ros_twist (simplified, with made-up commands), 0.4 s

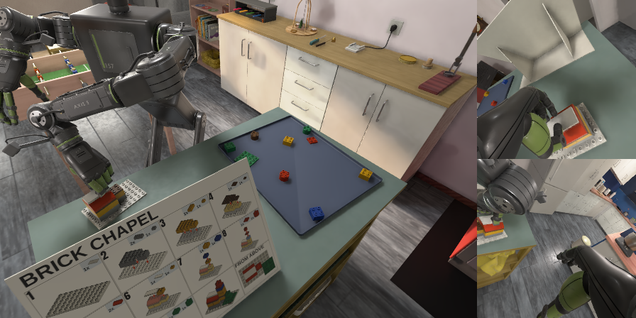R 379 -131 226, 0 0 -100, 100 0 0, 96, tips 15 -12 123, 21 106 124, 4 106 125, -13 107 122, -28 104 102. L 510 118 83, 0 0 -100, -40 -92 0, 5, tips 17 -32 107, 18 -61 108, 6 -43 74, -10 -40 66, -21 -39 59. Base. Camera 859 588 626, -71 -16 -69, -22 98 1

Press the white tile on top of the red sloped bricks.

right_twist: {linear: {x: 0.001, y: -0.001, z: 0.000}, angular: {x: 0.00, y: 0.00, z: 0.00}}
right_gripper: {position: 0.096}
right_thumb: {thumb_x: 0.000, thumb_y: 0.000, thumb_z: 0.000}
right_index: {index_x: 0.000, index_y: 0.000, index_z: 0.000}
right_middle: {middle_x: 0.000, middle_y: 0.000, middle_z: 0.000}
right_ring: {ring_x: 0.000, ring_y: 0.000, ring_z: 0.000}
right_little: {little_x: 0.000, little_y: 0.000, little_z: 0.000}
left_twist: {linear: {x: 0.001, y: 0.000, z: -0.012}, angular: {x: 0.00, y: 0.00, z: 0.00}}
left_gripper: {position: 0.000}
left_thumb: {thumb_x: 0.003, thumb_y: -0.018, thumb_z: -0.009}
left_index: {index_x: 0.005, index_y: 0.020, index_z: -0.009}
left_middle: {middle_x: 0.000, middle_y: 0.001, middle_z: -0.004}
left_ring: {ring_x: 0.000, ring_y: 0.000, ring_z: -0.005}
left_little: {little_x: 0.000, little_y: 0.000, little_z: 0.000}
cmd_vel: {linear: {x: 0.000, y: 0.000}, angular: {z: 0.000}}
